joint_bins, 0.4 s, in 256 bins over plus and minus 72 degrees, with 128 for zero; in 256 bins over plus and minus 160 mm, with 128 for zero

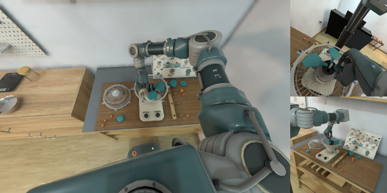R joints 89 25 -111 74 120 -98 -121, 483 -120 201, -3 -19 -98, -98 17 -1, 1, tips 18 34 106, 19 56 109, 7 45 63, -10 43 56, -22 42 51. Torso joints 839. Base. Head -14 60. Camera 119 -19 723, 48 -11 -87, -23 -97 0

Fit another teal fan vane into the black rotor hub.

128 128 126 129 127 129 124 0 128 128 128 128 128 128 128 128 128 128 128 128 128 128 128 128 128 128 128 128 128
